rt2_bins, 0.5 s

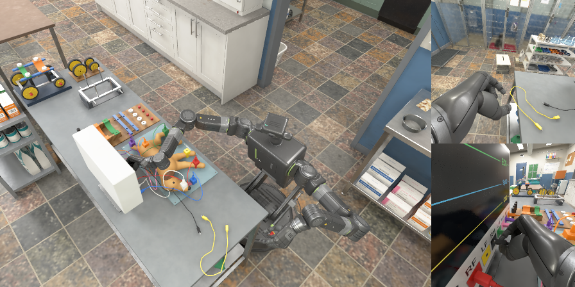R 724 -449 136, 68 -20 -70, -1 -97 26, 0, tips 10 37 123, 16 58 126, 7 45 63, -10 43 56, -22 41 51. L 498 299 254, 24 -63 -74, -94 -34 -1, 15, tips 15 -26 124, 15 -68 126, 6 -43 74, -10 -40 66, -21 -39 59. Base. Camera 1034 494 1446, -47 -45 -76, -73 68 5

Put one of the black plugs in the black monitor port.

0 117 125 129 128 126 125 255 127 125 130 127 131 130 128 128 128 128 128 128 128 128 128 130 128 127 128 128 128 215 128 128 128 128 128 128 128 128 128 128 128 128 128 128 128 128 128 128
